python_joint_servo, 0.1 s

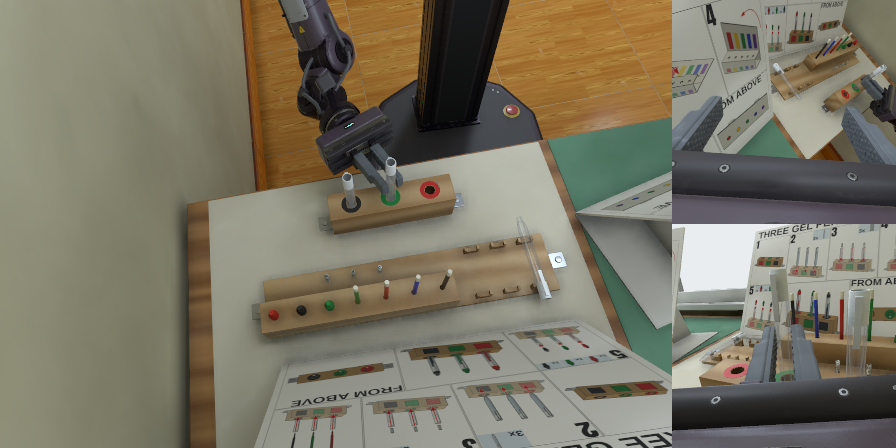R joints -13 34 -43 67 46 50 -130, 415 -244 836, 90 41 15, 42 -91 0, 13. L joints -39 57 11 128 -33 0 -116, 401 180 999, 55 -66 -51, -59 -74 33, 110. Torso joints 829. Base. Camera 740 -288 1426, -41 -6 -91, 9 99 -11
right.servo_j([-0.231, 0.596, -0.748, 1.166, 0.804, 0.867, -2.273])
right.gripper.move(0.013)
left.servo_j([-0.674, 0.993, 0.187, 2.238, -0.569, 0.007, -2.024])
left.gripper.move(0.110)
torso.move(0.829)
base.move(0.000, 0.000, 0.000)

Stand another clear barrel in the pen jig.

right.servo_j([-0.202, 0.538, -0.734, 1.063, 0.797, 0.924, -2.261])
right.gripper.move(0.026)
